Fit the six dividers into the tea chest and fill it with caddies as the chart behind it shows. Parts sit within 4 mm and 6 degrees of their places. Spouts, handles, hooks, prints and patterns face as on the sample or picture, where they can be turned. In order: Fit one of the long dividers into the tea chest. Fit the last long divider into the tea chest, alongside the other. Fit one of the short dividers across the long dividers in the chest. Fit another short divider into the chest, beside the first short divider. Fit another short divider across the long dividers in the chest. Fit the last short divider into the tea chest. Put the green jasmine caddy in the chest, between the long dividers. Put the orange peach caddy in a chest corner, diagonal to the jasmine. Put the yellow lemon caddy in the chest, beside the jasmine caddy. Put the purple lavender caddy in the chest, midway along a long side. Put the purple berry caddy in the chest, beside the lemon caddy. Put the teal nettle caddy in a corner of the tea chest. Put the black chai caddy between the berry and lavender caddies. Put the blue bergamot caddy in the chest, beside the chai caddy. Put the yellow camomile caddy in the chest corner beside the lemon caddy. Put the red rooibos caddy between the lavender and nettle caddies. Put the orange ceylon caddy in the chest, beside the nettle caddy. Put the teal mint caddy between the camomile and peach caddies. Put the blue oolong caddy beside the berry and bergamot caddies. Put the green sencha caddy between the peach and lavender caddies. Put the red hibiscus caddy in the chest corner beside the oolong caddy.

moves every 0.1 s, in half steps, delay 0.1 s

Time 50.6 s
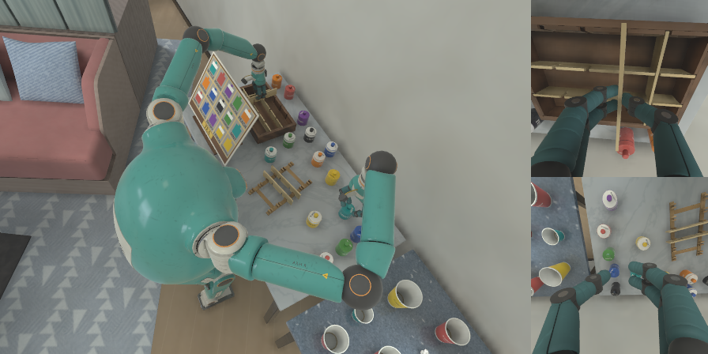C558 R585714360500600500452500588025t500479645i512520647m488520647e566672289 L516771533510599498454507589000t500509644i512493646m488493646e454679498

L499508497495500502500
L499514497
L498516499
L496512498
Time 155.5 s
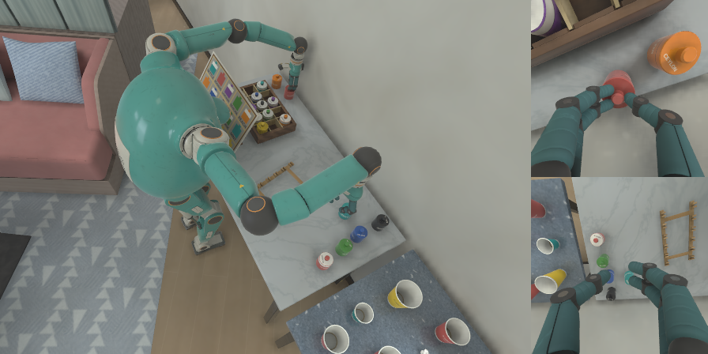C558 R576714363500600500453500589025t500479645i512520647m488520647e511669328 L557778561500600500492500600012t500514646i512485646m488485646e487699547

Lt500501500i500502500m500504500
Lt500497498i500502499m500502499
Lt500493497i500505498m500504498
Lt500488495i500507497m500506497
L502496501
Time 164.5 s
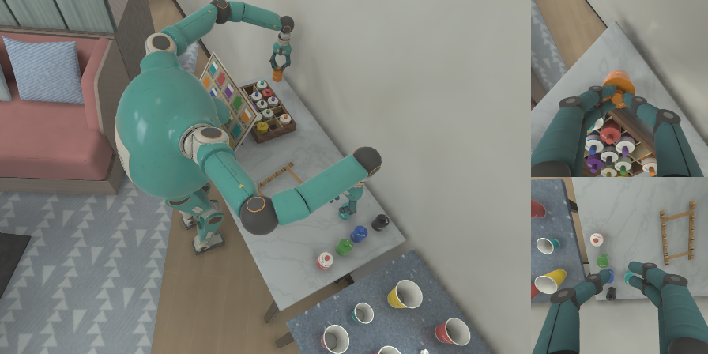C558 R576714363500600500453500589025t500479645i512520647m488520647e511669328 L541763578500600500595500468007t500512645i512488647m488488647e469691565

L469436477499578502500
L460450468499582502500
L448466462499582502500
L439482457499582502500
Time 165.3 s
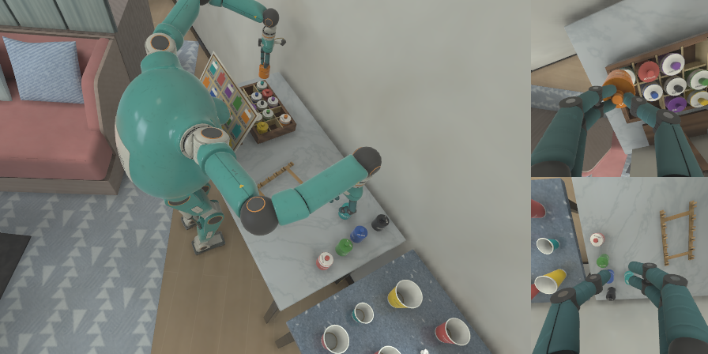C558 R576714363500600500453500589025t500479645i512520647m488520647e511670328 L520749562500600502504502400007t500512645i512488647m488488647e449678574

L438510454500572500500
L443520457499562502500
L463528472499544502500
L482536486499526502500
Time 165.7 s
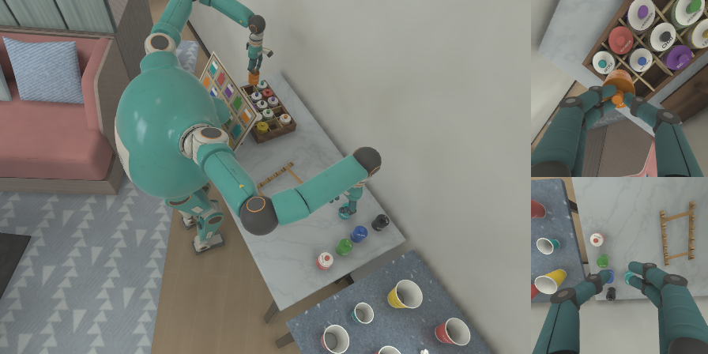C558 R576715363500600500453500589025t500479645i512520647m488520647e511669328 L508752553501600503456503410007t500512645i512488647m488488647e439677577

L495532497499512502500
L498520499
L500508500
hold
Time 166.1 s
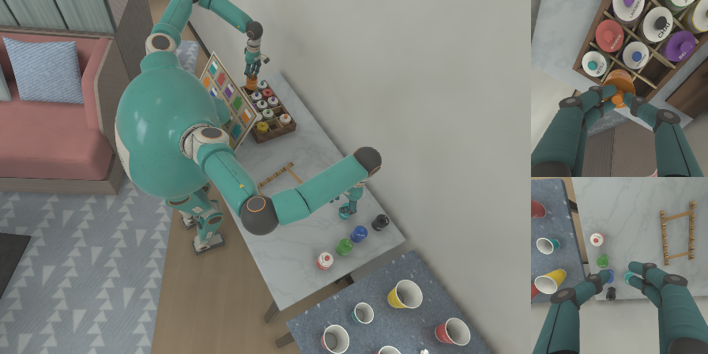C558 R576714363500600500453500589025t500479645i512520647m488520647e511669328 L507758553501600502448502415007t500512645i512488647m488488647e439679578

hold
hold
L500508500501498498500
L499518502
L498528504
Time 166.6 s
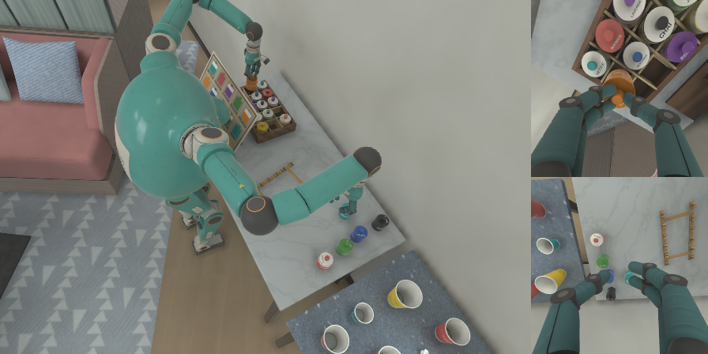C558 R576714363500600500453500589025t500479645i512520647m488520647e511669328 L506759553501600503449503414007t500512645i512488647m488488647e439680578

L501532503498500499500
L500540500
L498546499
L500544500e512514499
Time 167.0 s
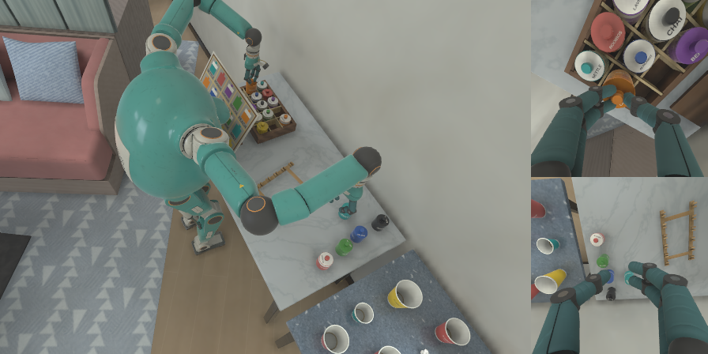C558 R576714363500600500453500589025t500479645i512520647m488520647e511669328 L506767553502600502449503414007t500512645i512488647m488488647e440683578

L500538500t500492497i500507498m500507498
L500528500t500497499i500502499m500502499
L500518500t500501500i500499500m500499500
L500508500t500502500i500498500m500498500
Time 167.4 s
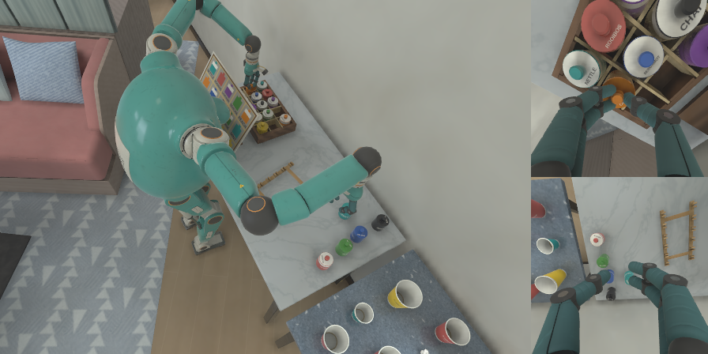C558 R576714363500600500453500588025t500479645i512520647m488520647e511669328 L506775553502600502449503414008t500513646i512487647m488488647e442686578

Lt500503500i500497500m500497500
Lt500504500i500496500m500496500
Lt500509500i500493500m500492500
Lt500510501i500495500m500494500
Lt500510501m500495500
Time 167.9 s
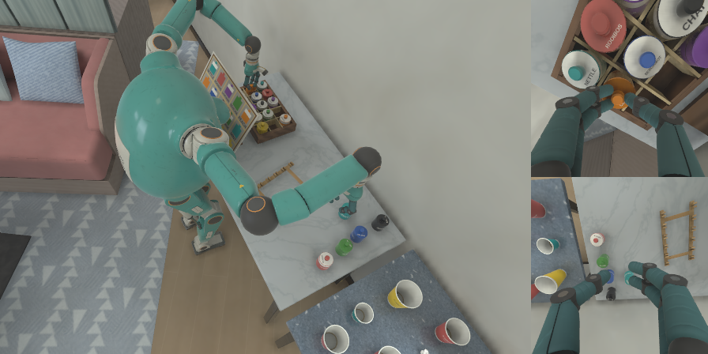C558 R576714363500600500453500589025t500479645i512520647m488520647e511669328 L507775553502600502449503414016t500516645i512483647m488484647e442687578

Lm500497500
R504504502 L498498499t500506501
R511518510500496500500 L500476500t500499500
R522536518500490500500 L496456503t500497500
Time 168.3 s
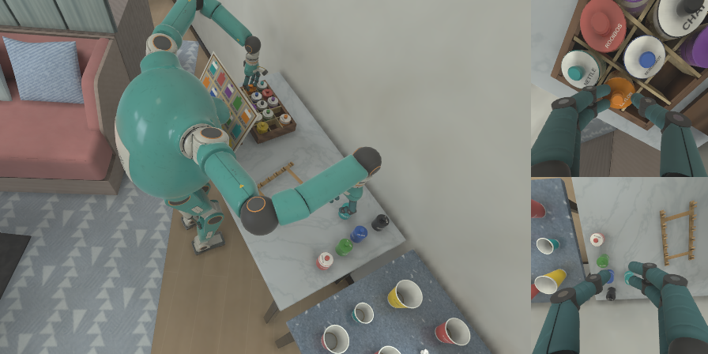C558 R576715363500600500453500588025t500479645i512520647m488520647e511669328 L506775553502600502449503414029t500525646i512480647m488479647e442687578

R538560531500482500500 L482448518500496500500t500496500m500501500
R550580542500476500500 L461450536500492500500
R556588549500472500500 L436458559499486502500
R557590547500468500500 L417466574499480502500
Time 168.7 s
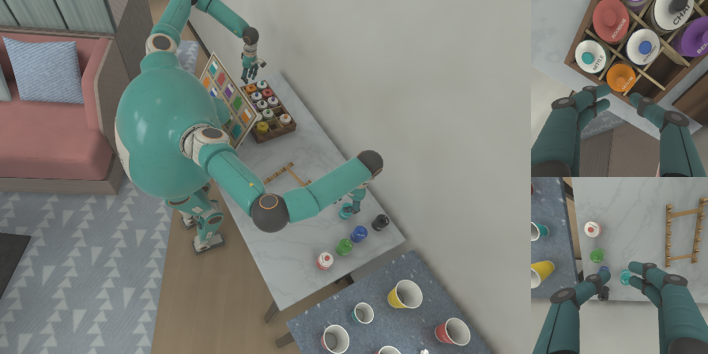C558 R584727369499600500443499582025t500479645i512520647m488520647e519672332 L502765557502600502451503413026t500522646i512480647m488479647e434682579

R557592547501468498500 L408470581499474502500
R557592547501468498500 L408474581499472502500
R558592548501468498500 L408474581499472502500
R558590548499468497500e556546556 L408474581499472502500
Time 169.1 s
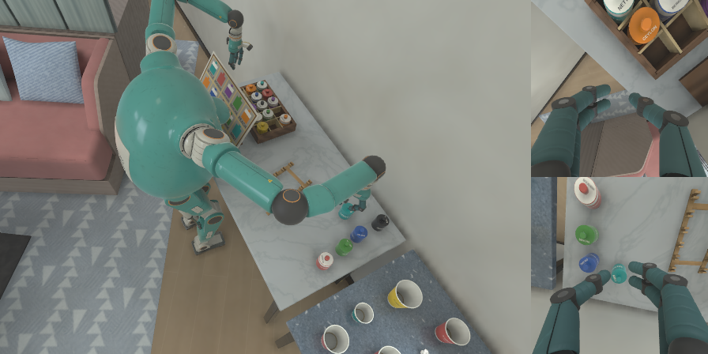C558 R596746379499600500426499567025t500479645i512520647m488520647e533681341 L484758573501600502467502405025t500522646i512480647m488480647e412677579

R553584546499470497500e551544558 L408474581499470502500
R547574540501474498500 L408476581499472502500
R534558529500482500500 L413478577499474502500
R524538519500488500500 L423478570500476500500
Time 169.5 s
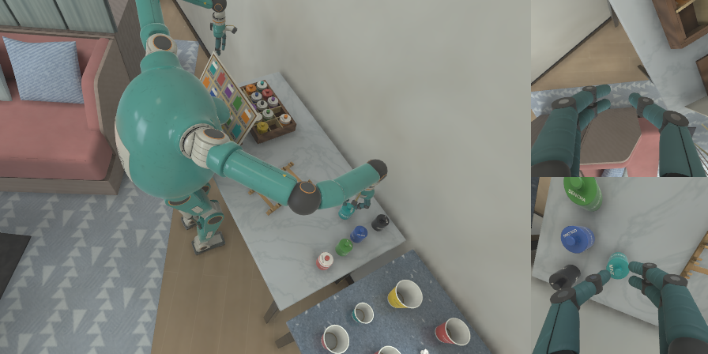C558 R607765389499600500413499549025t500479645i512520647m488520647e544691353 L464752591500600501488501401025t500522646i512480647m488480647e393674574

R512516511 L441482553500482500500
R503504504 L462490534499490502500
L483494516
L495498504
